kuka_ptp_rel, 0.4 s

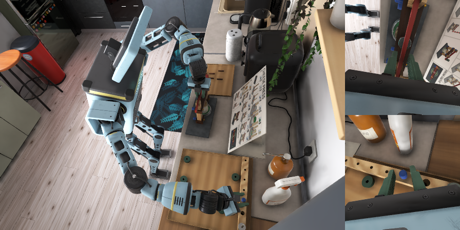R joints 99 60 -88 56 -60 38 -42, 683 -525 978, 72 26 -65, 35 -94 1, 34. L joints 137 5 -107 82 119 -83 -30, 475 -19 1103, -1 2 -100, 99 -17 -1, 24. Torso joints 459. Base. Camera 570 -783 2028, -21 55 -81, 98 12 -17

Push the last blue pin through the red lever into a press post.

R: PTP_REL {A1 -0.03, A2 -0.10, A3 0.07, A4 -0.19, A5 0.08, A6 0.09, A7 -0.17}
R: GRIP(0.0)
